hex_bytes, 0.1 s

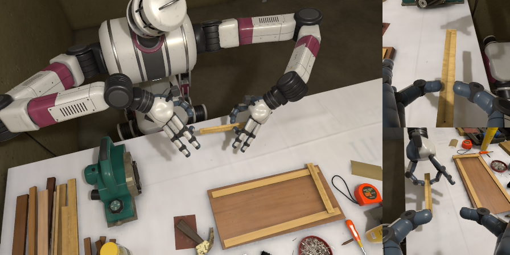R -4 649 426, 81 59 -2, 5 -11 -99, 38, tips 0 -29 129, 23 103 129, 0 27 130, -23 103 129. L 131 770 486, -71 68 -18, -18 7 98, 15, tips 0 19 129, 23 -85 142, 0 -14 131, -23 -86 141. Camera 873, -1 85 53, 100 2 0

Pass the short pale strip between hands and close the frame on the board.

7D078F90180E8047F9B2F8008008008008008008008008008008008008047AE7B37CC7F67F4FEC800800800800800800800800800800800800
